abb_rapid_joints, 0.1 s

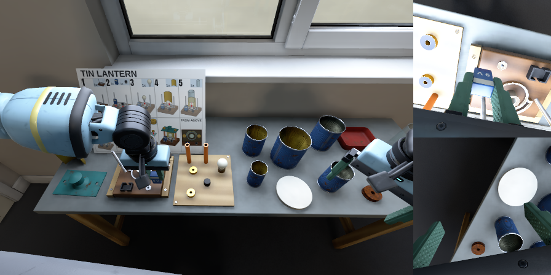R joints 118 69 -89 130 -91 90 -74, 392 -296 205, 1 1 -100, 70 71 1, 110. L joints 119 42 -111 115 80 -71 79, 445 185 97, 2 0 -100, -8 100 0, 25. Torso joints 384. Base. Head 6 50. Camera 199 8 583, 64 7 -77, 11 -99 0
T_ROB_R: MoveAbsJ [117.7,68.9,-89.3,130.0,-90.6,89.6,-74.1], vmax, fine, tool0;
T_ROB_R: g_MoveTo 110.0;
T_ROB_L: MoveAbsJ [119.1,42.3,-110.7,115.2,80.0,-71.2,79.5], vmax, fine, tool0;
T_ROB_L: g_MoveTo 25.4;
Set_torso [384.3];
Set_base [0.0,0.0,0.0];
Set_head [6.1,49.9];

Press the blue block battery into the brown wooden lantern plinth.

T_ROB_R: MoveAbsJ [117.7,68.9,-89.2,130.0,-90.6,89.7,-74.1], vmax, fine, tool0;
T_ROB_L: MoveAbsJ [120.2,52.0,-112.9,118.7,78.6,-70.7,74.1], vmax, fine, tool0;
T_ROB_L: g_MoveTo 0.3;
